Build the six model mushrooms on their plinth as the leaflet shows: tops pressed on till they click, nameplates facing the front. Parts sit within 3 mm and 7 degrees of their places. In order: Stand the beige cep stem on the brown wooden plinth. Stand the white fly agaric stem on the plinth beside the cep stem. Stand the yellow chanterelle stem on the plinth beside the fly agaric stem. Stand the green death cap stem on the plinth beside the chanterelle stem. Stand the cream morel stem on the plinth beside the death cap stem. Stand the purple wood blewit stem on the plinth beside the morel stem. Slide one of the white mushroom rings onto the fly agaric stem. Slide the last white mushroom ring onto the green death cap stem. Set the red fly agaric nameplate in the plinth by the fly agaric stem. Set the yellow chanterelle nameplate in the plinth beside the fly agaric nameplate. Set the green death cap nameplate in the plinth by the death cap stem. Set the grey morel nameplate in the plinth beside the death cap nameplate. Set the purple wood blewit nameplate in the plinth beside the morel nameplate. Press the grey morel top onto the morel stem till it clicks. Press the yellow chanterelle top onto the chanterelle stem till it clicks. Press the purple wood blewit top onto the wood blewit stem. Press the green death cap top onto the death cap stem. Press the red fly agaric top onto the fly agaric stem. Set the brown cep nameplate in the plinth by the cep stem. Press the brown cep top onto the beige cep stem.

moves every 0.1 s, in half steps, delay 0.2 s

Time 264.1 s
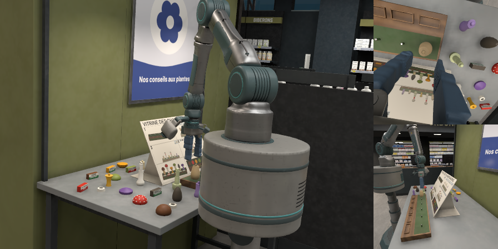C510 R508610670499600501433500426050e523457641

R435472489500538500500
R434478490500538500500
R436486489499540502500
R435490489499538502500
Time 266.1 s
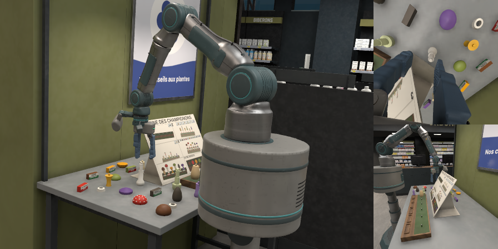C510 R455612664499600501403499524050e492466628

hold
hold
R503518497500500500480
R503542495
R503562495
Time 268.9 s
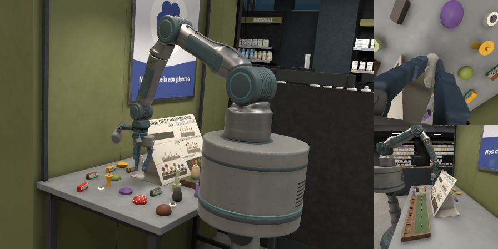C510 R456624664499600501403499525019e489475631

R536424495500488498500
R562444493498478499500
R587464496498468500500
R599480498500464500500
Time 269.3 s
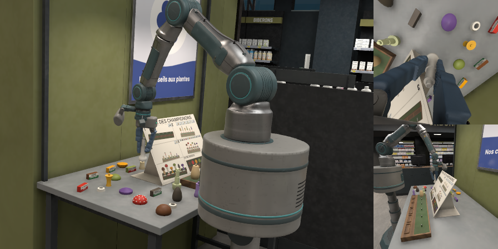C510 R459604663499600501402499521019e497459625

R603492504500462498500
R598498509500462498500
R595502516500462498500
R594502523500462498500
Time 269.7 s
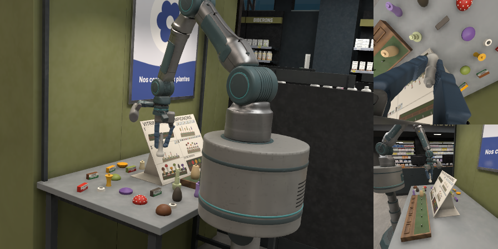C510 R476600663499600501400499499019e508451626

R592504532500462500500
R592506537500462500500
R589512543501462498500
R584518548501462498500
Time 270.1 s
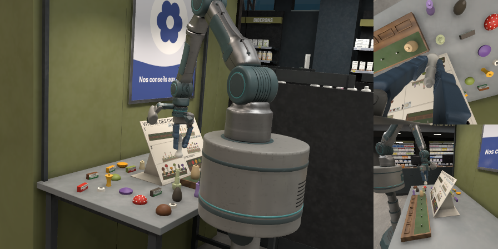C510 R498601669499600500406499467019e519450632

R579528556501462498500
R577538558503462499500
R563552553503468500500
R547562543501478498500
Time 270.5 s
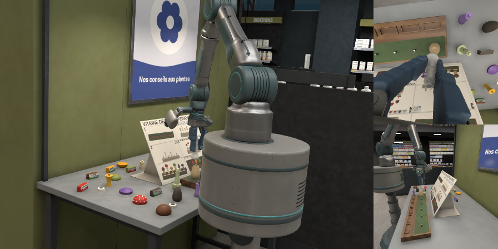C510 R514604678499600500416499445019e530454641

R528558525501488499500
R513544510503494500500
R503522500
hold
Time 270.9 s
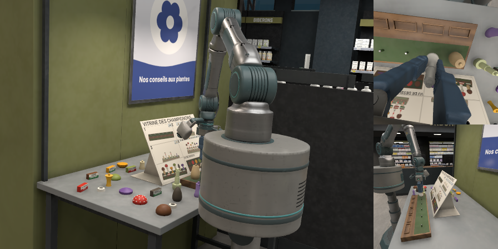C510 R527616689499600499430499429019e536465651

hold
hold
hold
hold
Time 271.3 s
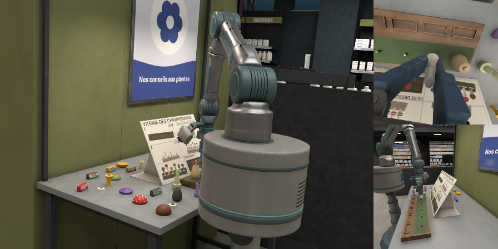C510 R528621690499600501431500428019e536468653

hold
R499496496
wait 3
R501500499
R501502501
R501506501501500499500
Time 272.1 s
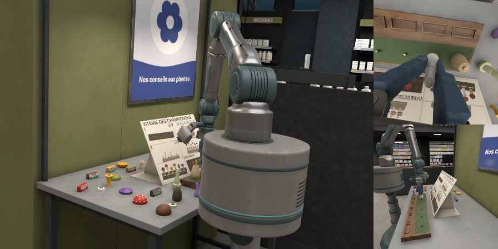C510 R527621689499600501431500428019e536467653

R501508499
R500508497
R500508497
R501508499
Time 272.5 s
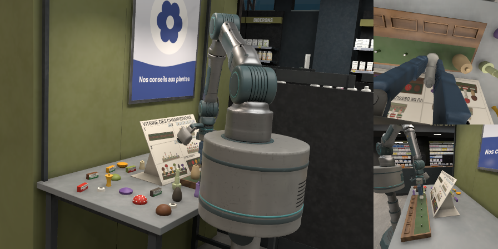C510 R527622690499600501431500428019e536469654

R501508499
R501508499
R500508497
R500508497
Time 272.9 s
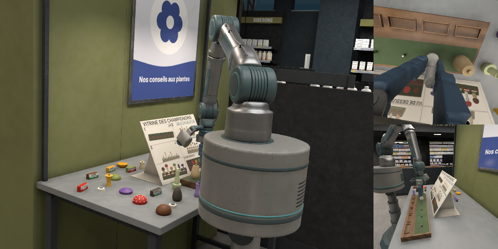C510 R527625690500600501431500428019e535471655

R500506497
hold
hold
R501498499
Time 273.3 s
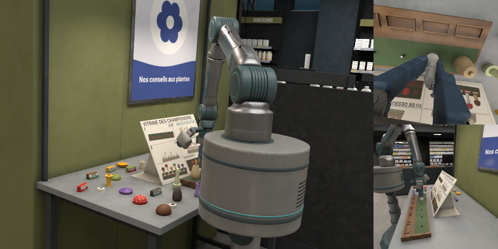C510 R527626690500600501431501428019e535472655

hold
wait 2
R500496497
hold
hold
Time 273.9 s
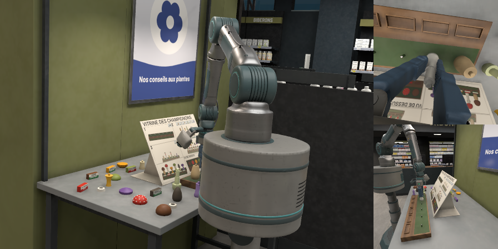C510 R527626690499600501431500428019e535472655

hold
R501498499500500500511
hold
hold
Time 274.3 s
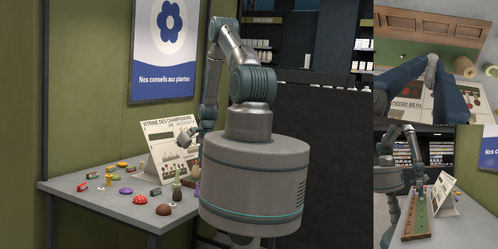C510 R527626690500600501431500428019e535472655

hold
hold
hold
R500486494500500500514
R499476493
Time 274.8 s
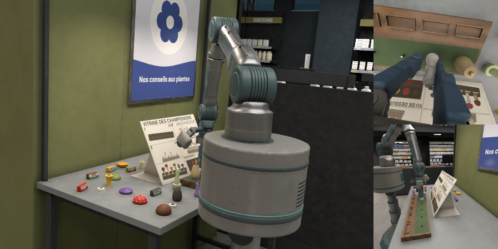C510 R527626690500600501431500428030e535472655

R499470496
R499462496
R493436490
R482410481500498500500
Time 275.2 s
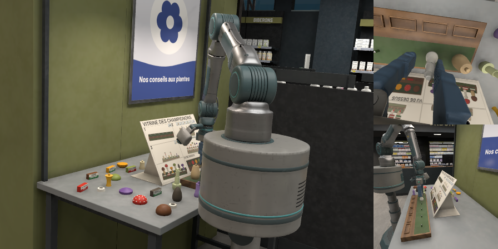C510 R527622690500600501430500428044e535469654

R464406468
R447418454500496500500
R429442443
R417466437499496501500
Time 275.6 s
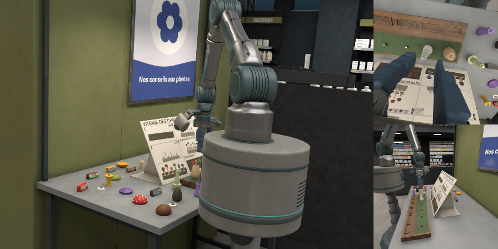C510 R521605685500600501431501427044e534456644

R409488437499494501500
R405500440499494501500
R404510443498496501500
R403516446498496501500
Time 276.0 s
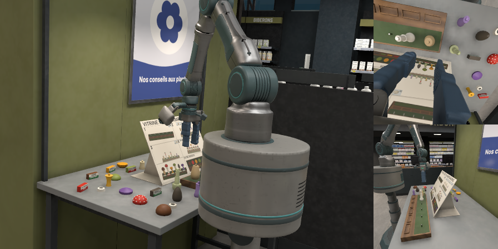C510 R503599673500600501434501425044e524448634

R402520450500494500500
R400522453500494500500
R398522457500494503500
R396520462500496503500
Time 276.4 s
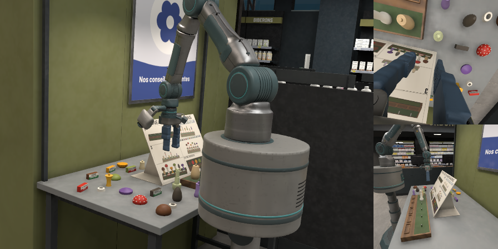C510 R482602662500600501437501422044e510451628

R395520466500496503500
R394522471500494503500
R392522474500494503500
R392522478500496503500
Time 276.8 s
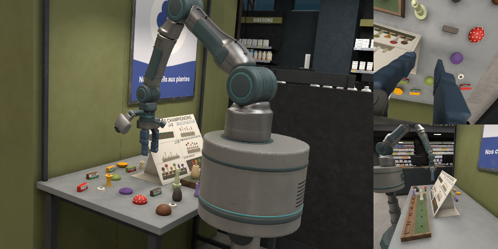C510 R463606655500600501439501421044e496457623

R394528483500496503500
R399534486501494502500
R410546490
R425554493499496503500
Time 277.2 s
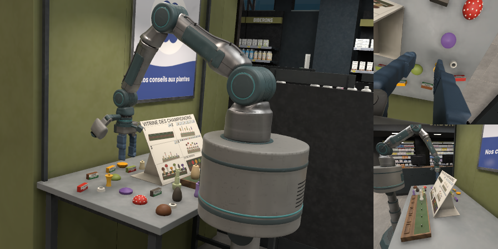C510 R437613650500600501442500418044e484467619

R454552497
R478542500
R496522501501500502500
hold
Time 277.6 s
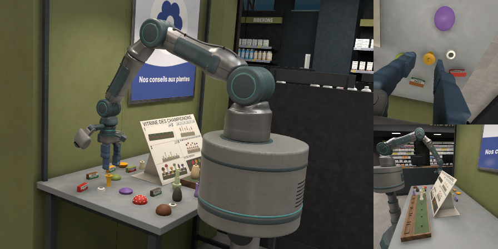C510 R424624649500600501444500417044e474482618

R502498499
hold
hold
hold
R503498501
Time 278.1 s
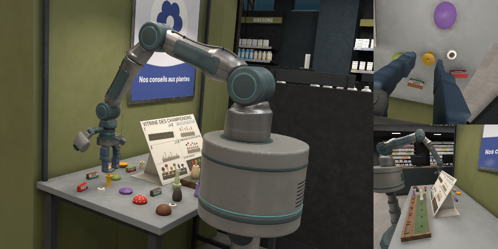C510 R423626649499600501444500417044e473485618

hold
hold
hold
R502518499
R503538501499500498500
